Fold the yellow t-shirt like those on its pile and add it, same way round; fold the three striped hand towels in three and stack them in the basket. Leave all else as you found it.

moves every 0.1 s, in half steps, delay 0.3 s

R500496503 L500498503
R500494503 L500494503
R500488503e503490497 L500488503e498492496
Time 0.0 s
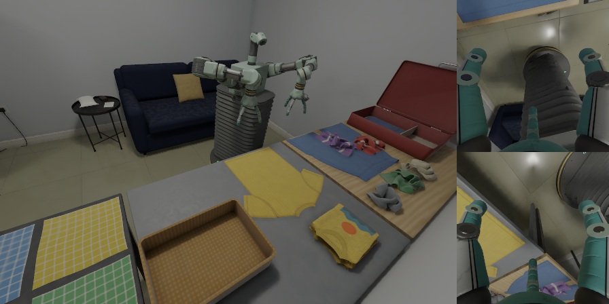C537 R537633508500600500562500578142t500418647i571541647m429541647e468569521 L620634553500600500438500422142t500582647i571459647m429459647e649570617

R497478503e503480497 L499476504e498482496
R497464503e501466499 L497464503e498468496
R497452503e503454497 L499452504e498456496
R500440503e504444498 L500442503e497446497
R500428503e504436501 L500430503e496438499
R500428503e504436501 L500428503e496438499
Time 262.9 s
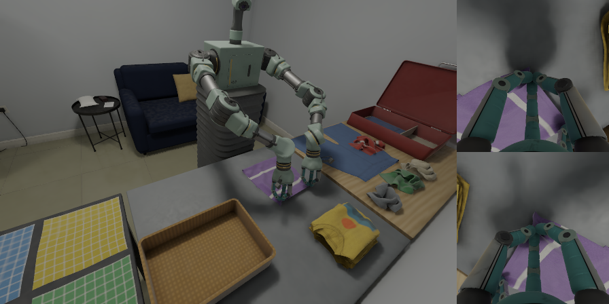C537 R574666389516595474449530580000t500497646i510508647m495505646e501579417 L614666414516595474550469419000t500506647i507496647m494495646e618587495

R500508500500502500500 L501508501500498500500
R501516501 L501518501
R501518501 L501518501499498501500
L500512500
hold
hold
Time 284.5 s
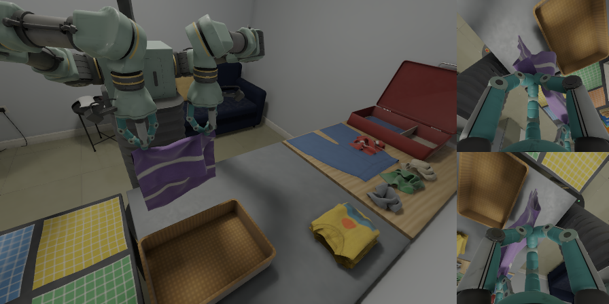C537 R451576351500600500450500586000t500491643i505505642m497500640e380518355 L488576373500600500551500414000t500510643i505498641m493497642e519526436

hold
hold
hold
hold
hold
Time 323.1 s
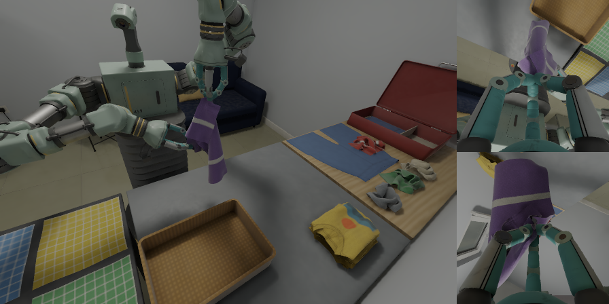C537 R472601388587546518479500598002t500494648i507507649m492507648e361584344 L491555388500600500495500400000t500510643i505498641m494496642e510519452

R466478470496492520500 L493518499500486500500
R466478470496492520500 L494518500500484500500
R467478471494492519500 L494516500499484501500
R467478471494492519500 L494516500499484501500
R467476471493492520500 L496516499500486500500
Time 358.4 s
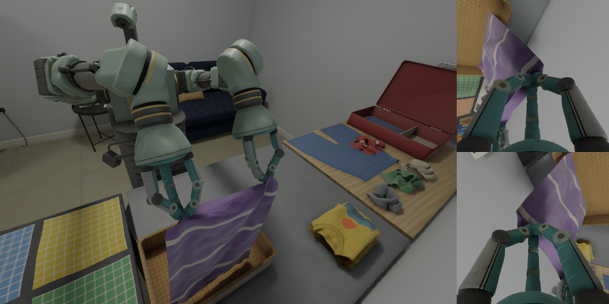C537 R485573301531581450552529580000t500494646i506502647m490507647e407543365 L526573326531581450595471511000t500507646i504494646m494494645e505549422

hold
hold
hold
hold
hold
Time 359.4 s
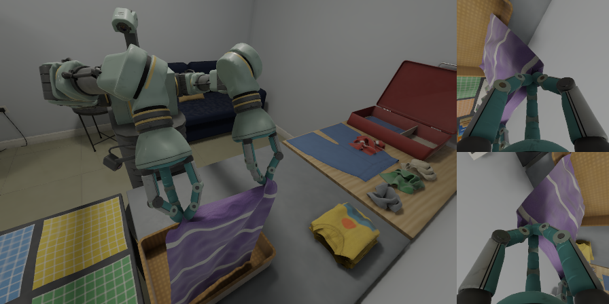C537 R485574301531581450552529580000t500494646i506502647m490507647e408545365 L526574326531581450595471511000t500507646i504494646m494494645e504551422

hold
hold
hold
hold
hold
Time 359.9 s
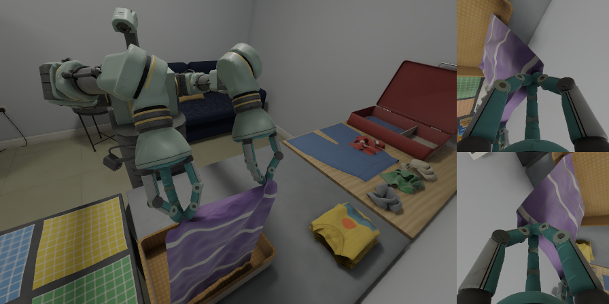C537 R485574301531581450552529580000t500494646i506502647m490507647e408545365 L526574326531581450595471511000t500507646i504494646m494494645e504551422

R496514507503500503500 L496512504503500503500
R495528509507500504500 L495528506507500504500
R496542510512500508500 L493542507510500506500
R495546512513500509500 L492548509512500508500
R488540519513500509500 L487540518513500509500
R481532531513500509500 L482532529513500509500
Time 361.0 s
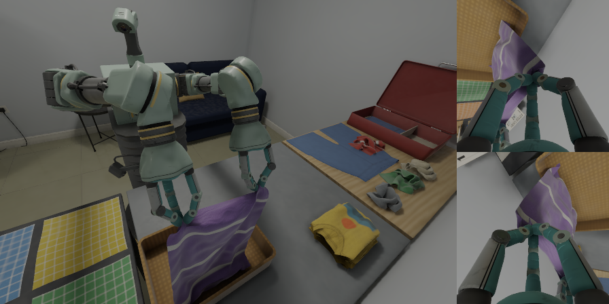C537 R483584305525588459550524583000t500494646i506502647m490507647e408548364 L523584330525588459597476509000t500507646i504494646m494495645e505554422

R476528540515500510500 L476528540515500510500
R474532538515500510500 L476530540515500510500
R474534538515500510500 L476532540515500510500
R474534538515500510500 L477532538516500509500
R474534538516500509500 L477534538516500509500
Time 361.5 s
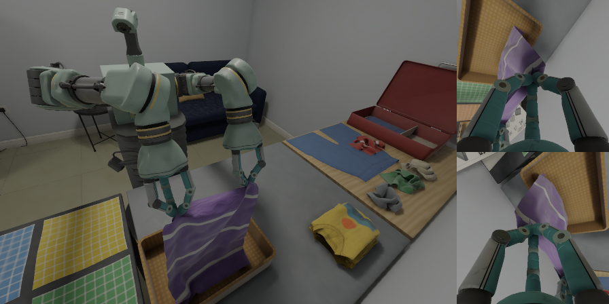C537 R478588312520592467549519585000t500494646i506502647m490507647e403547362 L518588337521592467598481507000t500507646i503494646m494495645e509554424

R474534538516500509500 L477534538516500509500
R475534537516500509500 L477534538515500510500
R477534538515500510500 L477534538515500510500
R475534537515500510500 L477534538515500510500
R475532537515500510500 L477534538516500509500
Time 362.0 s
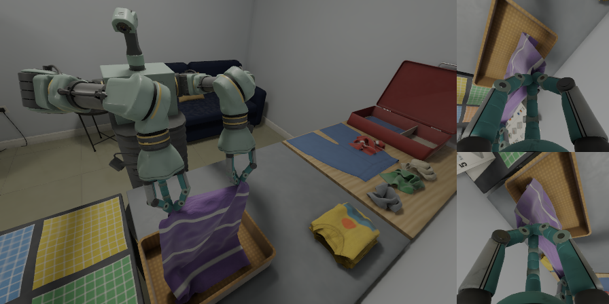C537 R474595319515596477548513587000t500494646i506502647m490507647e400548360 L514595344515596477599486505000t500507646i503494646m494495645e512556426

R475532537516500509500 L477532538516500509500
R475532537516500509500 L477532538516500509500
R475532537515500510500 L477532535516500509500
R480524528 L483524528
hold
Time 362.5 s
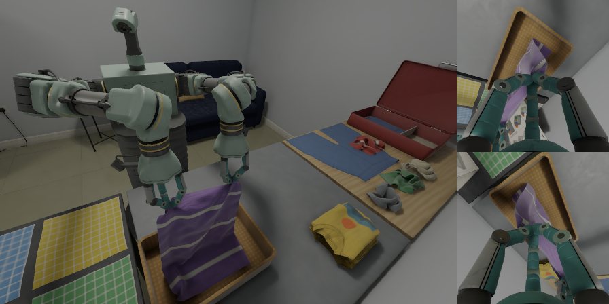C537 R469602326508599487548508588000t500494646i506502647m490507647e398550358 L510602351508599487600492504000t500507646i503494646m494495645e515558428

hold
hold
R497498503
hold
hold
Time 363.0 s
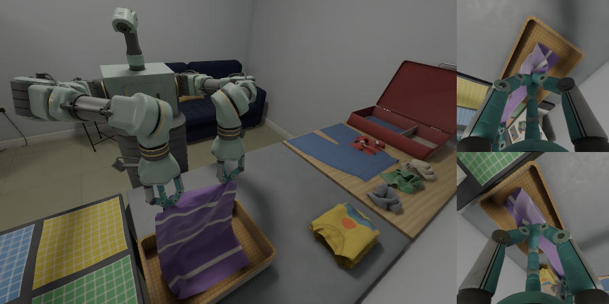C537 R467606330504600492547505588000t500494646i506502647m490507647e397551357 L507606355505600493600495503000t500507646i503494646m494495645e516560428

hold
hold
hold
hold
hold
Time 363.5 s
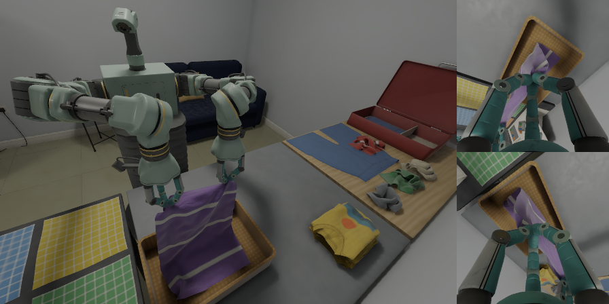C537 R467606330504600492547505588000t500494646i506502647m490507647e397551357 L507606355505600493600495503000t500507646i503494646m494495645e516560428

hold
hold
hold
hold
hold
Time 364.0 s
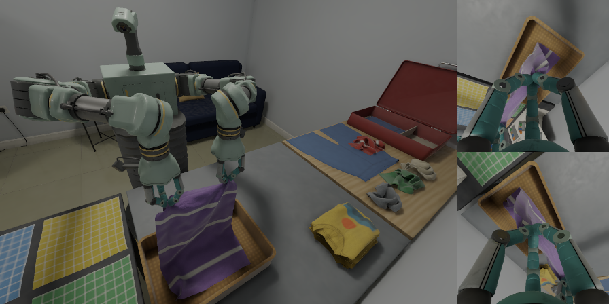C537 R467606330504600492547505588000t500494646i506502647m490507647e397551357 L507606355505600493600495503000t500507646i503494646m494495645e516560428

hold
hold
hold
hold
hold
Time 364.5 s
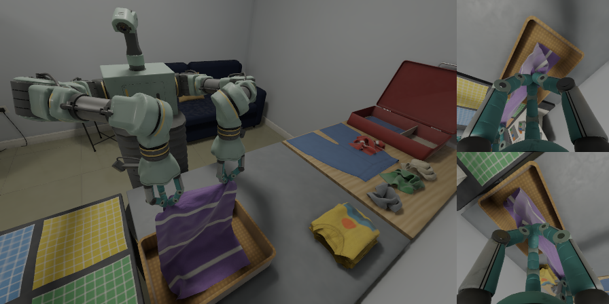C537 R467606330504600492547505588000t500494646i506502647m490507647e397551357 L507606355505600493600495503000t500507646i503494646m494495645e516560428

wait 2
R505508491497500497500 L504506493496500499500
R512516481494500495500 L510516482493500496500
R518526471491500492500 L517526472488500495500
R521530468488500492500 L519530466488500492500
R522532466487500491500 L520532465485500492500
R521530468487500491500 L519530466487500491500
R518530471487500491500 L518530471485500492500
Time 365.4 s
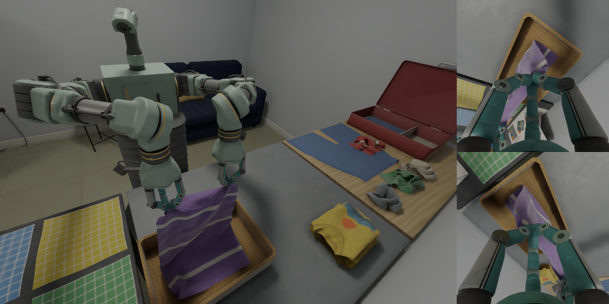C537 R468608328506599490547506588000t500494646i506502647m490507647e397553356 L509608353506599490600494504000t500507646i503494646m494495645e516562428

R517532472487500491500 L515532474487500491500
R515534474487500491500 L515534474485500492500
R514534475487500491500 L516536476487500491500
R514536475487500491500 L517534475487500491500
R514534475485500492500 L516534476487500491500
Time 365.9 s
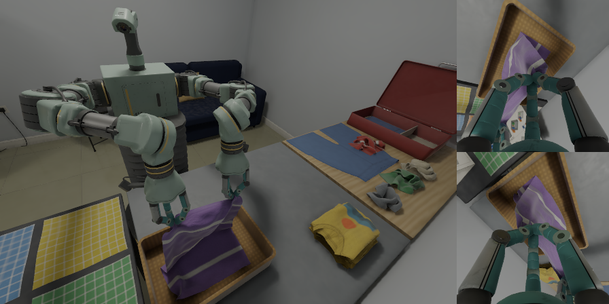C537 R473614321512598482548511587000t500494646i506502647m490507647e399558355 L513614346511598481599489504000t500507646i503494646m494495645e517567427

R514536475485500492500 L514534475485500492500
R514534475485500492500 L514534475484500491500
R514534475487500491500 L516536476485500492500
R514534475487500491500 L516534476485500490500
R514536475487500491500 L516536476487500491500
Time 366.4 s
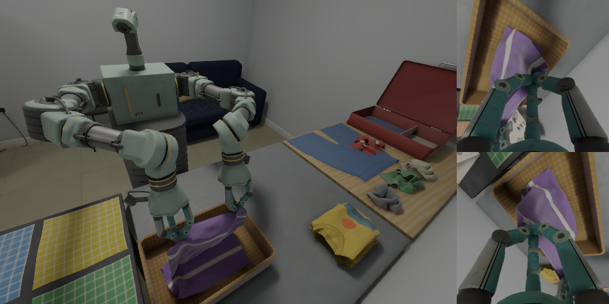C537 R476621316517595473549516586000t500494646i506502647m490507647e399564354 L516621341517595473599484505000t500507646i503494646m494495645e517574426

R515540474487500491500 L517538475487500491500
R515540474487500491500 L517540472488500492500
R517542472487500491500 L517540472488500492500
R517540472487500491500 L517542472487500491500
R515542474487500491500 L517540472487500491500
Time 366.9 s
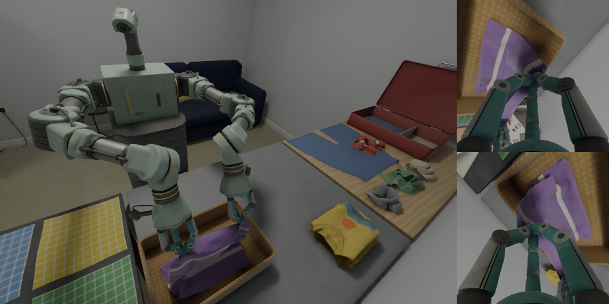C537 R480629310522591465550520584000t500494646i506502647m490507647e399570353 L520629335522591464598479507000t500507646i504494646m494495645e518580426

R515540474485500492500 L517542472485500492500
R515542474487500494500 L518540473485500492500
R517540472487500494500 L517542475487500494500
R517540475488500492500 L517538475488500492500
R510528482 L512528481
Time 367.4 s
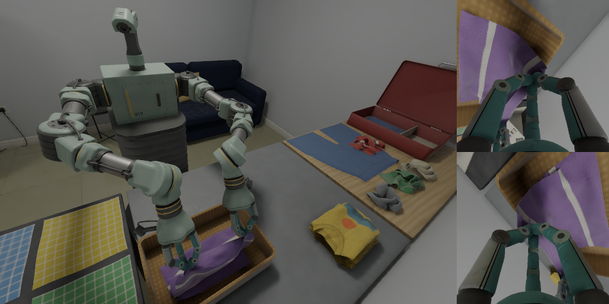C537 R483637304527587458551524583000t500494646i506502647m490507647e401577353 L523637329526587457596475509000t500507646i504494646m494495645e516587425

L506514490494500495500
R500502497
hold
hold
hold
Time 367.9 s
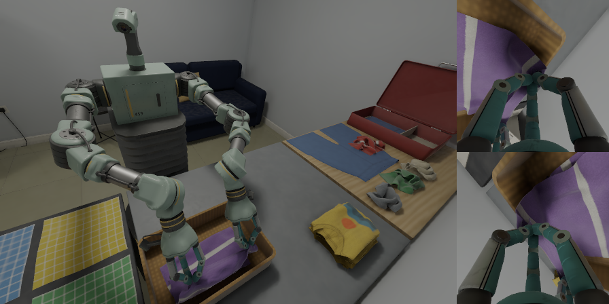C537 R486644299530582452552528581000t500494646i506502647m490507647e403584354 L526644324529582452595472510000t500507646i504494646m494495645e514593424

hold
hold
hold
R496496504 L496496504
hold
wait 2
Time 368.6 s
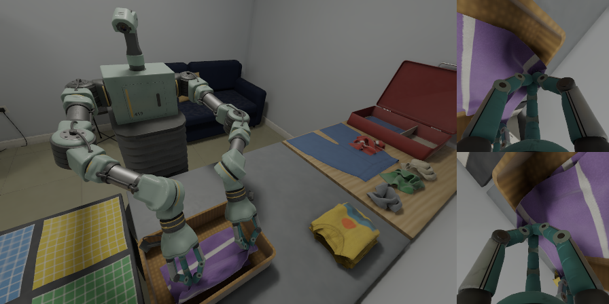C537 R487644299530582452552528581000t500494646i506502647m490507647e403584354 L527644324530582451595471511000t500507646i504494646m494495645e514594424

hold
R492496512503500503500 L494496510504500504500
R487498521507500507500 L488496519510500506500
R482498527513500509500 L486498525515500508500
R482498529515500510500 L483498528516500509500
R480498528515500510500 L482500529518500510500
R482500529516500512500 L482500529518500510500
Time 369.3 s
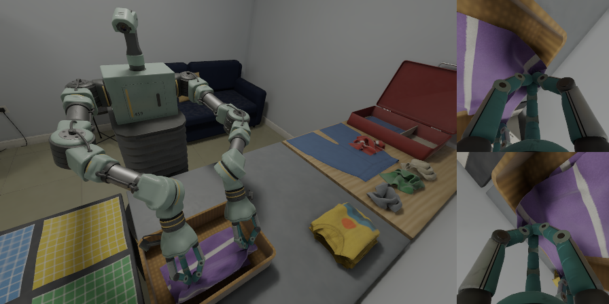C537 R486644300530583453552527581000t500494646i506502647m490507647e403583354 L526644325529583452596473510000t500507646i504494646m494495645e515593424

R481506531516500512500 L481506531519500512500
R478512534519500512500 L479510532519498512500
R477516535521500513500 L480516535521498513500
R477518535521500513500 L480518535521498513500
R477520535521500513500 L480520535521500513500
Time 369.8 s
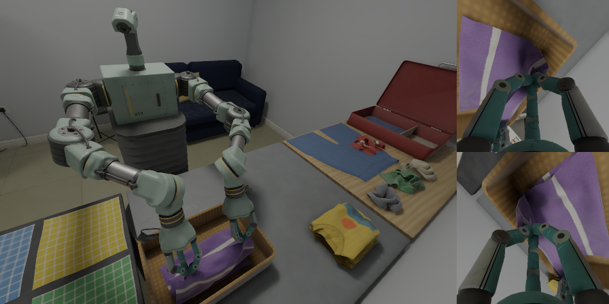C537 R483645305524589462550523584000t500494646i506502647m490507647e403581354 L523645330524589462597478507000t500507646i504494646m494495645e514591423

R477522535521500513500 L480520535521500513500
R479522532519500512500 L479522532519500512500
R481524531518500510500 L482524529518500510500
R482524527516500509500 L482526527516500509500
R482526527515500510500 L485526526516500509500
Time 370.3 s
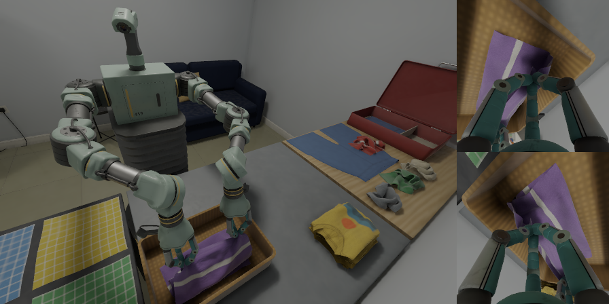C537 R479649312516595474548515586000t500494646i506502647m490507647e404582354 L519649336516595475599485506000t500507646i503494646m494495645e513590422

R483526525515500510500 L483526525515500510500
R483526525515500510500 L485526526515500510500
R484526524513500509500 L486526525513500509500
R486526519510500506500 L487526521510500506500
R487526518509500505500 L488526519509500505500
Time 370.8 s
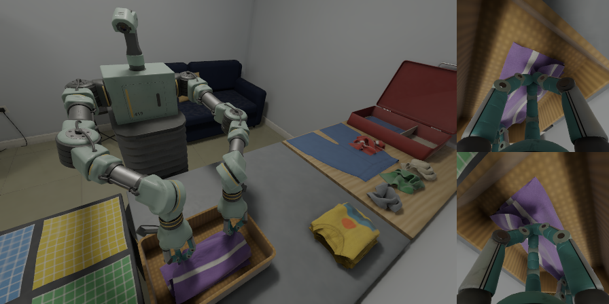C537 R476654317509598485548509587000t500494646i506502647m490507647e406584355 L516654341509598485600491504000t500507646i503494646m494495645e512592421

R488526516509500505500 L491524516507500504500
R491518513 L492518512
hold
L498502506501500501500
hold
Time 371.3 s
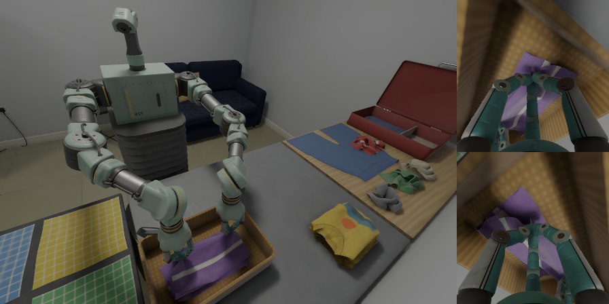C537 R473660320505600492547505588000t500494646i506502647m490507647e408587356 L514660345505600493600496504000t500507646i503494646m494495645e510594420

hold
hold
R494504500 L493502502
R491510498 L492508501
R488516495 L489514498
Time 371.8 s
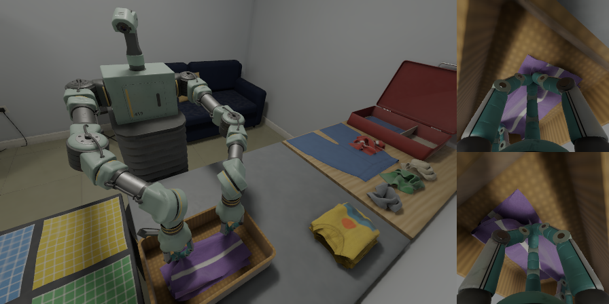C537 R473661321504600494547504588000t500494646i506502647m490507647e409588357 L513661346504600494600497504000t500507646i503494646m494495645e510595420

R488516495 L489516498
R490512496
hold
hold
L497498503
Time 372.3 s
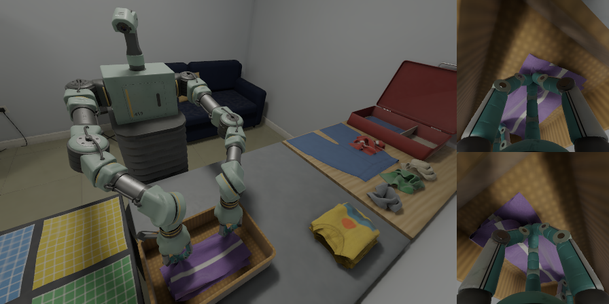C537 R472664320504600494547504588000t500494646i506502647m490507647e409590357 L512664345504600494600497504000t500507646i503494646m494495645e508596419

hold
hold
R493498502i464481465m536478467 L499496504t500472479i469522468m531519471
R492498501t500518487i474487477m527483478 L500496506t500481486i478517479m522514481
R490496499t500499497i495499493m507495493 L502496507t500500496i498505494m503503495
R490496499t500484500i512509499m492504499 Lt500514500i514496500m488495501
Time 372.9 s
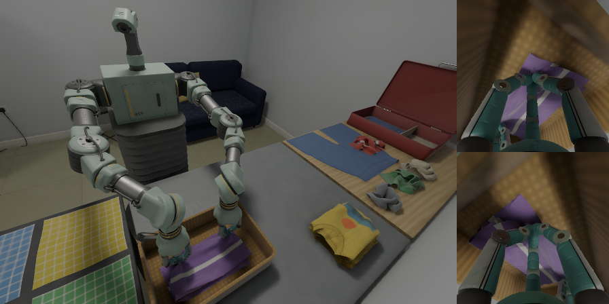C537 R472665319504600494547504588000t500494646i506502647m490507647e409591357 L512665345504600494600497504000t500507646i503494646m494495645e508597419

R490496499t500482501i515511500m489506500 L505496507t500515500i517494501m486493502
R490496499t500482502i516511502m488507501 Lt500515502i518492503m485492503
R490496499t500493501i508505501m493504501 L502496507t500506501i509495502m492496502
R490496499t500499501i502501501m498501501 L502498507i503498501m498499501
R490496499t500502500 L502498507t500498500
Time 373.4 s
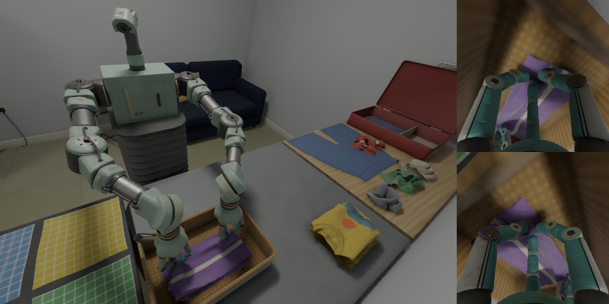C537 R471665319504600494547504588022t500480646i516509645m484510646e408590356 L512664345504600494600497504022t500520646i515491645m484491645e508597419

R490496502 L502498507
R493496502 Lt500499500
R495498503 L500496506
hold
hold
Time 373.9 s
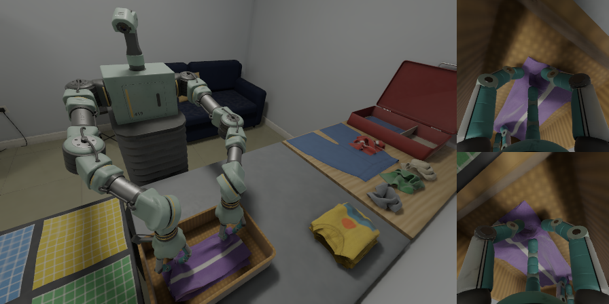C537 R469665318504600494547504588031t500477646i520512647m480512647e406590356 L513665346504600494600497504031t500523647i521488647m480488647e509597420

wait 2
R496474504 L497474503
R495452506 L499452504
R495430506 L499432504
R493422507 L498424506
R495420506 L498422506500502500500
